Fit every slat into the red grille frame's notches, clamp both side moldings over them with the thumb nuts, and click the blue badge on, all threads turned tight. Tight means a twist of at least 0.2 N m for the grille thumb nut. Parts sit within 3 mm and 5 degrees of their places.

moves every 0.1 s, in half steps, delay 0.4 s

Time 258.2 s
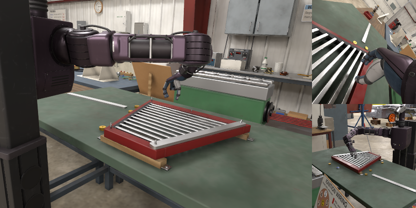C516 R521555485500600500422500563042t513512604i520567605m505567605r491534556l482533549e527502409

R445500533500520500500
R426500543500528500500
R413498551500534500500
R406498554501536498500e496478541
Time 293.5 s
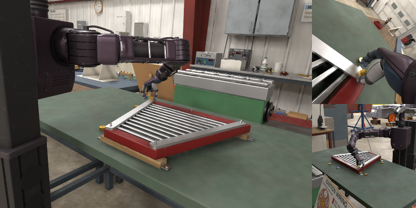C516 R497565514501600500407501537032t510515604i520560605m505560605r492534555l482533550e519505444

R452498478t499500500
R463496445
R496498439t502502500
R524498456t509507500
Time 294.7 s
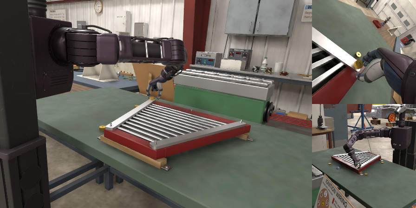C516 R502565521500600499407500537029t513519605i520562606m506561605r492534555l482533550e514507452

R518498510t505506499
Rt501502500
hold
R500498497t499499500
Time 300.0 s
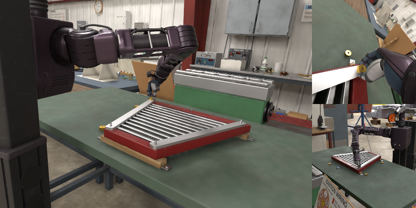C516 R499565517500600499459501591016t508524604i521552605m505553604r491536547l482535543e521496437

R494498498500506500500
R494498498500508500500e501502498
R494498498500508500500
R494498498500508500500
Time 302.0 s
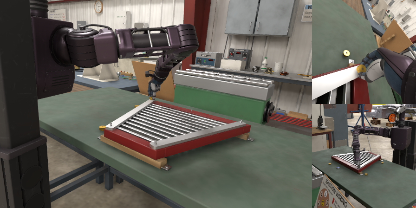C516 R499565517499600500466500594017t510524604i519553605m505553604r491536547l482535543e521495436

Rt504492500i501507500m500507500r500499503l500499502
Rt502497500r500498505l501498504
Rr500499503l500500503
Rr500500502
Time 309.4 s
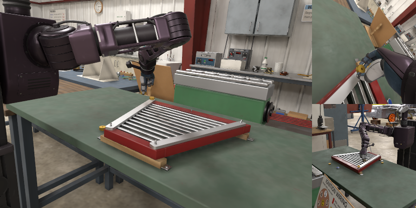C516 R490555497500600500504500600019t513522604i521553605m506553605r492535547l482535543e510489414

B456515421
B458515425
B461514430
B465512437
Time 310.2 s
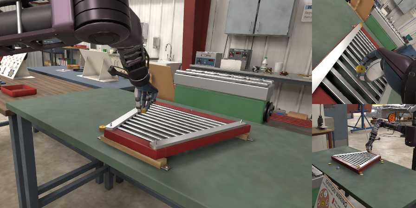C516 R491555426500600500547500588019t514522604i521553605m506553605r492535547l482535542e473489342

B494502489
hold
hold
hold
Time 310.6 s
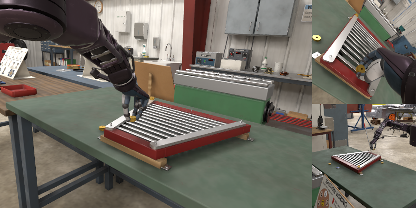C516 R485554406500600500559500581019t514522604i521553605m506553605r492536547l482535542e456489325

hold
hold
hold
hold
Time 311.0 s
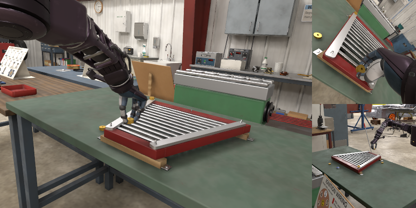C516 R484555403500600500560500580019t513522604i521553605m506553605r491536547l482535542e454489323

R493498507500496500500
R484498513500488500500
R474500523500480500500
R465500532500472500500
R459500537500468500500
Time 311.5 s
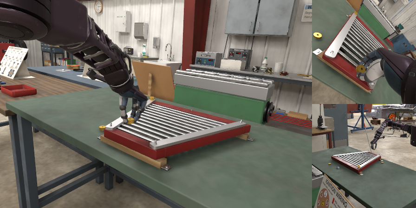C516 R484555403500600500560500580019t513522604i521553605m506553605r491536547l482535542e454489323

R454498541500464500500
R454498541500464500500
R457500541500466500500e507502529
R463504535500470500500e506504526
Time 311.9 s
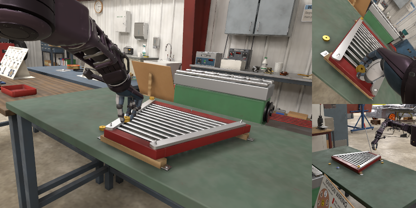C516 R480555407499600500550500587019t513522604i521553605m506553605r491536547l482535542e454489325

R468506529501474498500e505508521
R477512518500482500500e504510515
R485516511500490500500
R493512507500496500500
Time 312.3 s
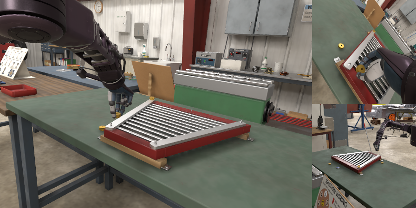C516 R471555415500600500527500596019t513522604i521553605m506553605r491536547l482535542e456490331

hold
hold
hold
R497502500
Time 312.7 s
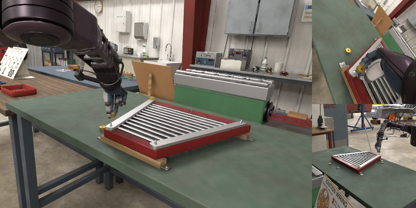C516 R467557419500600500513500599019t513522604i521553605m506553605r491536547l482535542e457491334

R497506500
R497510500
R497512500
R497512500
R497510500
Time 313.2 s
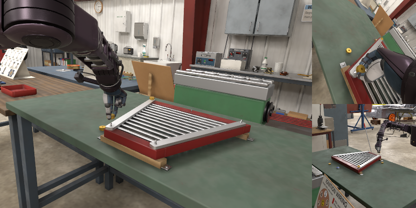C516 R466558420500600500512500599019t513522604i521553605m506553605r491536547l482535542e457492335

R497506500
R497506500
R496508502
R497510500
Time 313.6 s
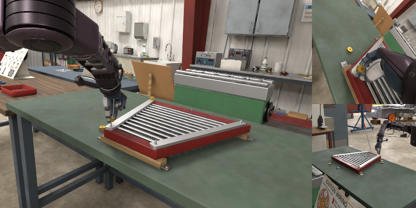C516 R466561420500600500513500599019t513522604i521553605m506553605r491536547l482535542e457493335

R497512500
R499498502
hold
hold
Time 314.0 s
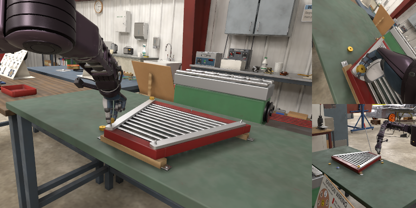C516 R466562420500600500512500599019t513521604i520553605m506553605r491536547l482535542e457494335

hold
hold
hold
R497498500
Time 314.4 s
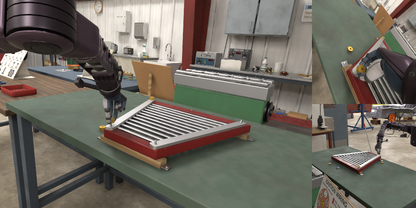C516 R467562420500600500513500599019t513521604i520553605m506553605r491536547l482535542e457494335

R496496499
R493498500
R493500500
R496502502
R498502503
R499500504
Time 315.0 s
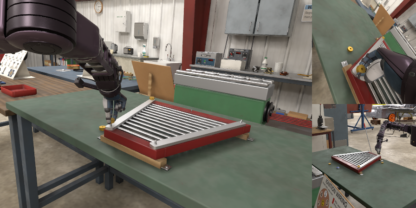C516 R466562420500600500512500599019t513521604i520553605m506553605r491536547l482535542e457494335

R500500503
R502500501
R501500498
hold
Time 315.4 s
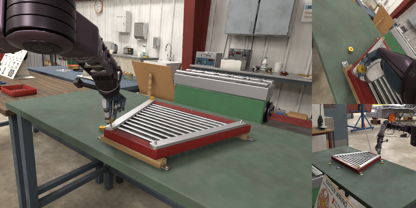C516 R466562420500600500513500599019t513521604i520553605m506553605r491536547l482535542e457494335

R498500496
hold
R494500498
R493500503
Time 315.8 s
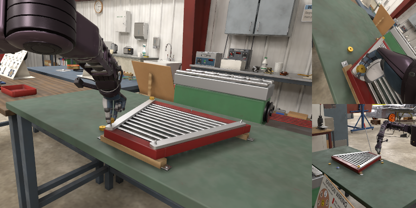C516 R466562420500600500512500599019t513521604i520553605m506553605r491536547l482535542e457494335

hold
R497502505
R498502503
R500504503
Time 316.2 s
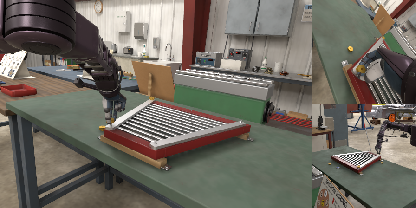C516 R466562419500600500512500599019t513521604i520553605m506553605r491536547l482535542e457494335

R500510500
R499512502
R499500502
hold
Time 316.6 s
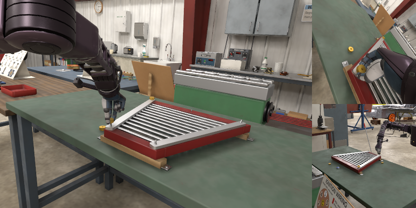C516 R466562420500600500513500599019t513521604i520553605m506553605r491536547l482535542e457494335

hold
hold
hold
R499500502
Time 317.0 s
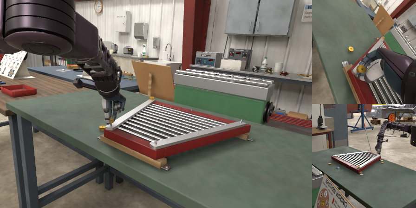C516 R466562420500600500513500599019t513521604i520553605m506553605r491536547l482535542e457494335

hold
R499498502
hold
R499500502
R496502502
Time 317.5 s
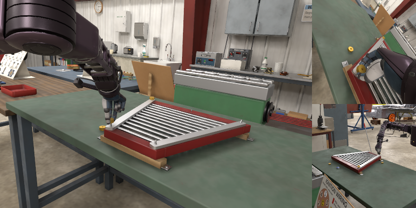C516 R466562420500600500512500599019t513521604i520553605m506553605r491536547l482535542e457494335

R496502502
R499502504
hold
R502502501
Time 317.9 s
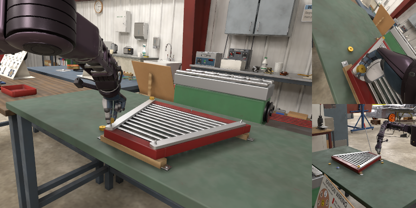C516 R466562420500600500513500599019t513521604i520553605m506553605r491536547l482535542e457494335

R503502500
R501502498
R500500497
R495498497
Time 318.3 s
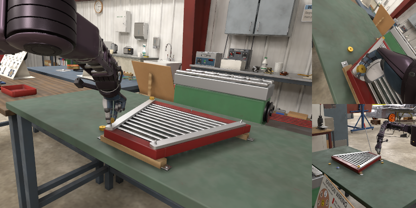C516 R466562420500600500513500599019t513521604i520553605m506553605r491536547l482535542e457494336

R494498498t500511498m499493497
R493498500
hold
R493498503
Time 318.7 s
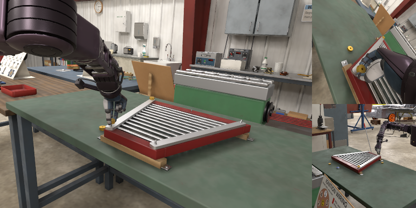C516 R467563420500600500512500599019t513522604i521553605m506553606r491536547l482535542e457495335

R496500502
R499502502
R499506502
R499508502
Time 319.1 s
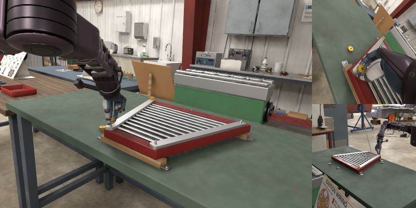C516 R466563420500600500513500599018t513522604i520553605m505553605r491536547l482535542e457495335

R499506502
R497502500
hold
hold
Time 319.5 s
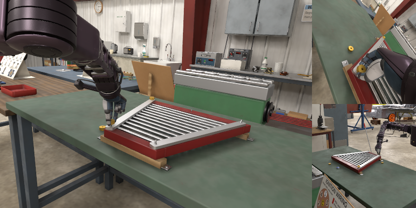C516 R466564420500600500512500599018t513522604i520553605m505553605r491536547l482535542e457495335

Rt500507498i499497499m500495497
R497500500t500502500i500499500m500499500
Rt500498500i500502500m500502500
Rt500496500i500504500m500503500
Rt500495500i500505500m500504500
Rt500497500
Rt500499500i500503500m500504500r500500501l500500501
Rt500501500r501497503l500498504
R491498499r500499504l500499503
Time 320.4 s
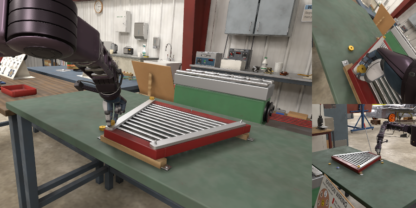C516 R466564420500600500513500599022t513520604i521555605m505555606r491536547l482535542e457496335

R468498490r500498504l500499504
R469498481m501500500r500501504l500500502
R521498480r500499504l501498503
R565500491l501499503e501510498
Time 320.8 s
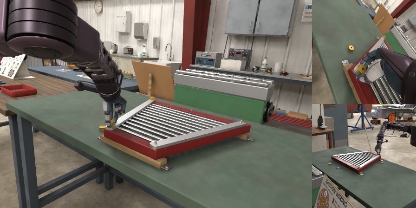C516 R466564420500600500513500599029t513518604i520559605m505560605r491535548l481535543e457496335

R556502522m499493498r500500502e505508528
R511502544i498495499r500500501e505498545
R460500540m500499500e501482537
R438498515
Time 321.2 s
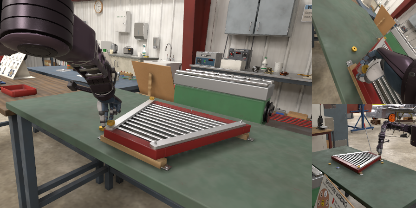C516 R464564417500600500512500599032t513518604i520560605m506566607r492534553l481534547e457495333

R442498479
R473498462t508508500
R536500462t502503500
R572500484
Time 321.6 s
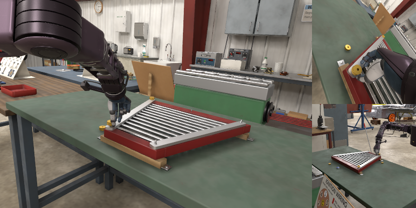C516 R469564423500600500513500599031t508516604i520560605m505559605r492534555l482533550e458495339

R556502522m498495499
R511502544m499497499e505498545
R460500540e500476542
R438498515
